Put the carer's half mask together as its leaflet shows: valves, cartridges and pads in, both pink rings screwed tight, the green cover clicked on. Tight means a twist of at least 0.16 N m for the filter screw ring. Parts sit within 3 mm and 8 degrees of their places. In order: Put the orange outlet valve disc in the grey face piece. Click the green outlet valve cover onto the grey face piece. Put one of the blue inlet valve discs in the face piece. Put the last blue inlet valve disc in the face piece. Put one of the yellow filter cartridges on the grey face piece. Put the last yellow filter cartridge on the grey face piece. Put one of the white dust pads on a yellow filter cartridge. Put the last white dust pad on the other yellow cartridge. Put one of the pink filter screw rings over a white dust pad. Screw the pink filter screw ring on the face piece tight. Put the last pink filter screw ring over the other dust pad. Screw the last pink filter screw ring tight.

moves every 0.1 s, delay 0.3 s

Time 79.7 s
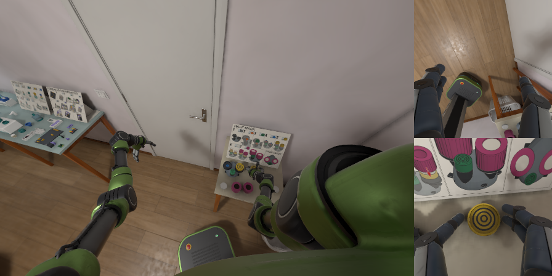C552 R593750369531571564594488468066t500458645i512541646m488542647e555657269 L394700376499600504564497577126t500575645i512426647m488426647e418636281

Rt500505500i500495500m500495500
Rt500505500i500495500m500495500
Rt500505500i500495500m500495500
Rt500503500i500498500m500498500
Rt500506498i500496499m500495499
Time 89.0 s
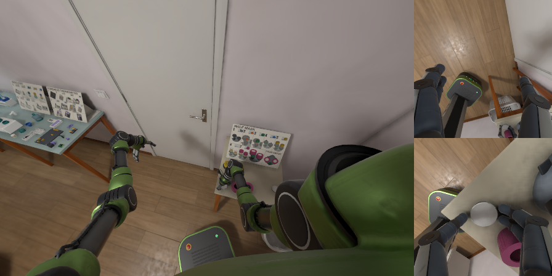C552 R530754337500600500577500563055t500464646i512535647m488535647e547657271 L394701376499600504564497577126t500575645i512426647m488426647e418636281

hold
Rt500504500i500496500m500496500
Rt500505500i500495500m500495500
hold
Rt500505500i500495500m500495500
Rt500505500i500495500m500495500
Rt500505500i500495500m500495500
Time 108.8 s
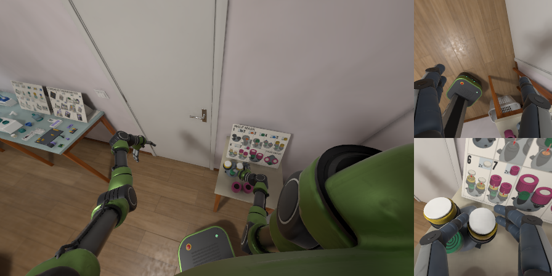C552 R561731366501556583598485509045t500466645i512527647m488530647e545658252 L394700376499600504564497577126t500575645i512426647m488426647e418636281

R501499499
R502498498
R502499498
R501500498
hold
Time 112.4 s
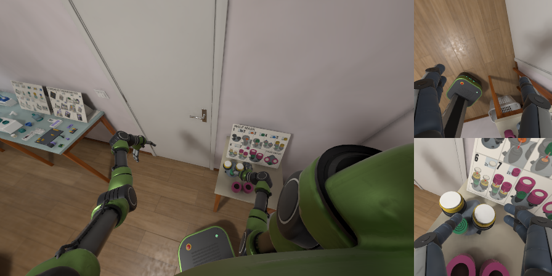C552 R559725358498567574596480520075t500453645i512545647m488545647e542658246 L394701376499600504564497577126t500575645i512426647m488426647e418636281

R491516466469484486500
R490517466469484486500
R490519467470484486500
R490520469472485487500
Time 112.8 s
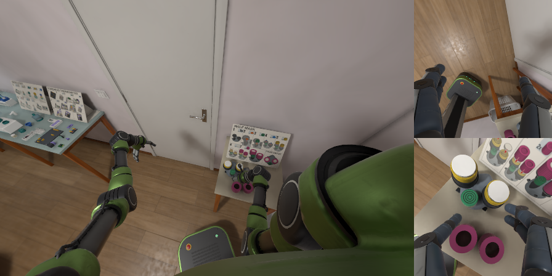C552 R556730347499587550588477542076t500453645i512546647m488546646e544658248 L394700376499600504564497577126t500575645i512426647m488426647e418636281

R493519477479489491500
R496516486
R499511493494497498500
hold
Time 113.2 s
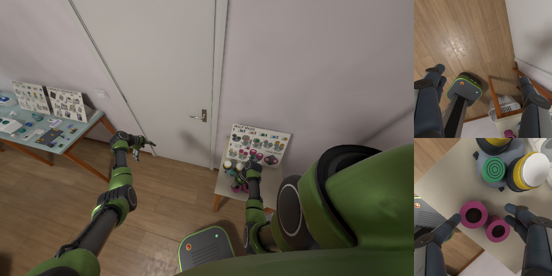C552 R553736337507598521575482563076t500453645i512546647m488546646e547658253 L394700376499600504564497577126t500575645i512426647m488426647e418636281

hold
hold
hold
hold
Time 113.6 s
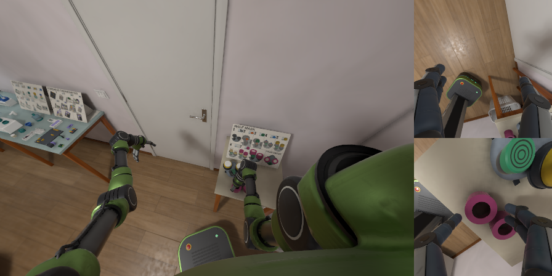C552 R552741333510599510571486569076t500453645i512546647m488546646e547658257 L394700376499600504564497577126t500575645i512426647m488426647e418636281

hold
R500507498
R500515497
R500519497
R500519498
R500517499
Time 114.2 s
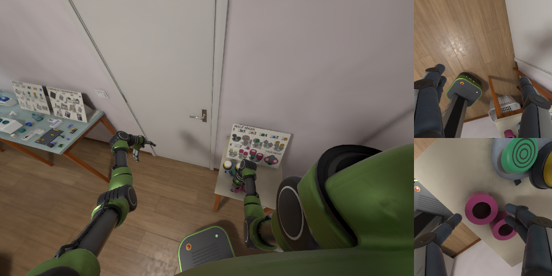C552 R552742333510599510571486569076t500453645i512546647m488546646e547658257 L394701376499600504564497577126t500575645i512426647m488426647e418636281

R500514499
R500509499
hold
R500502499
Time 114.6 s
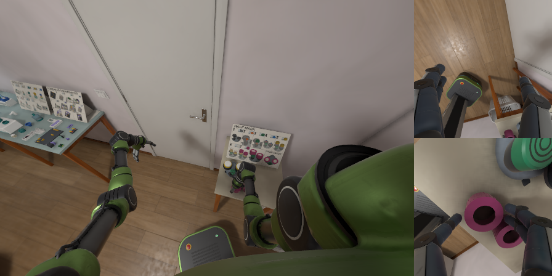C552 R552748332510599510571486569076t500453645i512546647m488546646e548658259 L394700376499600504564497577126t500575645i512426647m488426647e418636281

hold
hold
hold
Rt500504500i500496500m500496500
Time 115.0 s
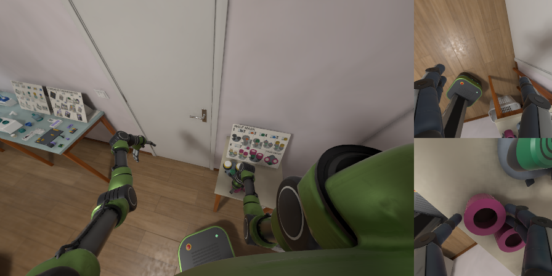C552 R552750332510599510571486569076t500453645i512546647m488546646e548658260 L394700376499600504564497577126t500575645i512426647m488426647e418636281

R500499499t500512500i500488500m500488500
Rt500509500i500494500m500493500
Rt500502500i500498500m500498500
Rt500510499i500493499m500493499
Rt500524495i500481497m500482497
Rt500536489i500471494m500472494
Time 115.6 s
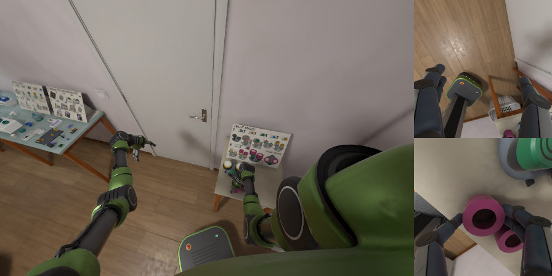C552 R552750332510599510571486569065t500459646i512541647m488541647e548658260 L394700376499600504564497577126t500575645i512426647m488426647e418636281

Rt500536488i500471493m500471493
R501498500500499500500t500536488i500469493m500469493
R502491502503493501500
R504484504505485502500
R505480506508476503500t500535489
R505480507509470505500
R505483508509467506500
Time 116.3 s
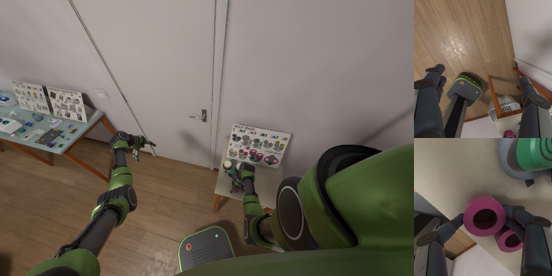C552 R552749333510599511570486570060t500462645i512540647m488539646e548658260 L394700376499600504564497577126t500575645i512426647m488426647e418636281

R504486507509465507500
R502489507508465509500
R501490506508465510500
R500491505507465511500
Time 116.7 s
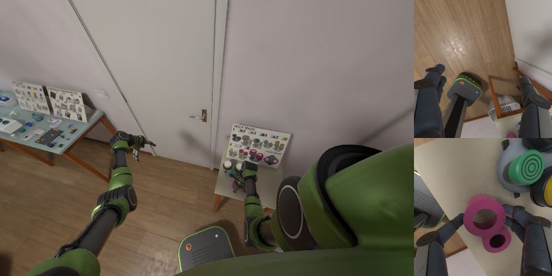C552 R553743335501598521548481586060t500462645i512540647m488539646e547658258 L394700376499600504564497577126t500575645i512426647m488426647e418636281

R500492504507465512500
R500492504507466514500
R500492503507466515500
R502491503507467515500
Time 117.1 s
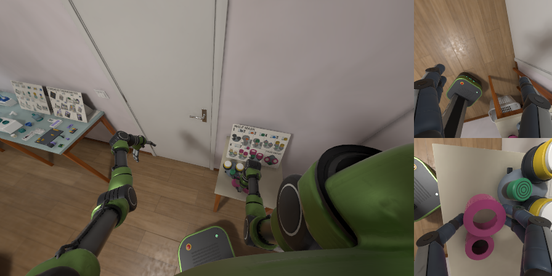C552 R553740338482595527516476596060t500462645i512540647m488539646e548658259 L394701376499600504564497577126t500575645i512426647m488426647e418636281

R503488503508467515500
R506485503509467515500
R509480505510468513500
R511470511512472504500
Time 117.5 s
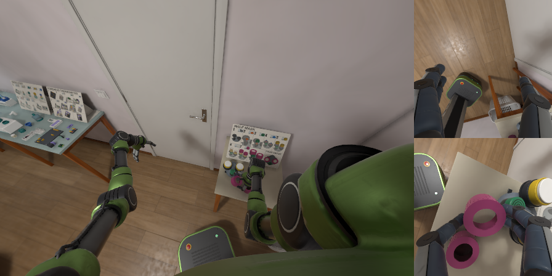C552 R553737339456587522481467593060t500462645i512540647m488539646e550658265 L394700376499600504564497577126t500575645i512426647m488426647e418636281

R513462519515477494500
R512464525514486481500
R510473530512494472500
R508483534509500467500
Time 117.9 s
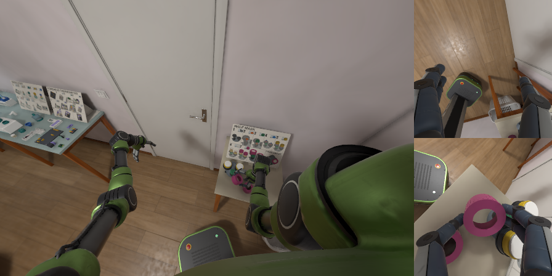C552 R555730341441579514457454578060t500462645i512540647m488539646e551658268 L394700376499600504564497577126t500575645i512426647m488426647e418636281

R507491539506504466500
R506494543499509469500
R504496544493514475500
R502500535490515484500
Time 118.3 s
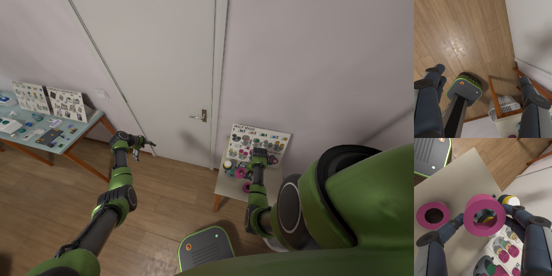C552 R559723351464591520438461568060t500462645i512540647m488539646e550658269 L394700376499600504564497577126t500575645i512426647m488426647e418636281

R501504523490513492500
R500505510493508497500
R500503503496504499500
hold
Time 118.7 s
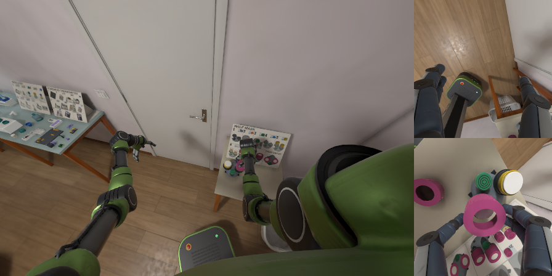C552 R561723364491598516440481578060t500462645i512540647m488539646e549654284 L394701376499600504564497577126t500575645i512426647m488426647e418636280

hold
hold
R500499499
hold
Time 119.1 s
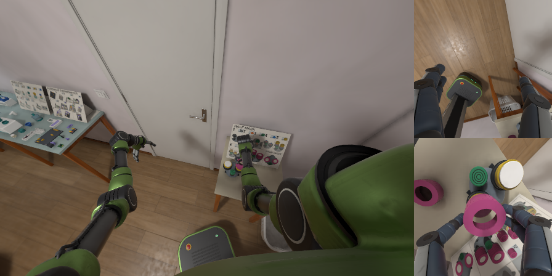C552 R561724365493599512444486582060t500462645i512540647m488539646e549653287 L394700376499600504564497577126t500575645i512426647m488426647e418636280

hold
hold
Rt500534489m500470493
hold
